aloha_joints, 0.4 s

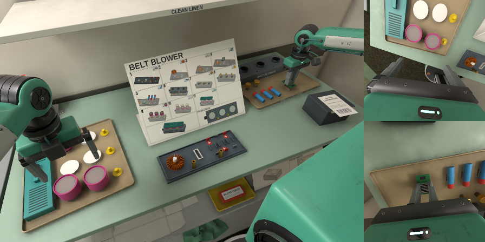R joints 94 75 -101 94 -90 83 -155, 546 -532 44, -1 0 -100, 11 99 0, 19. L joints 111 72 -99 114 101 -98 43, 491 388 188, 0 0 -100, 0 -100 0, 110. Torso joints 556. Base. Camera 96 294 610, 62 -35 -70, -52 -85 -4
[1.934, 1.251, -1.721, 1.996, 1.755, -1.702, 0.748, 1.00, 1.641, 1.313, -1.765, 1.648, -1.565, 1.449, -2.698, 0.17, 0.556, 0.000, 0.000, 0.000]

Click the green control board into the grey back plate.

[1.931, 1.252, -1.723, 1.997, 1.751, -1.697, 0.748, 1.00, 1.750, 1.282, -1.726, 1.792, -1.519, 1.582, -2.524, 0.00, 0.559, 0.000, 0.000, 0.000]
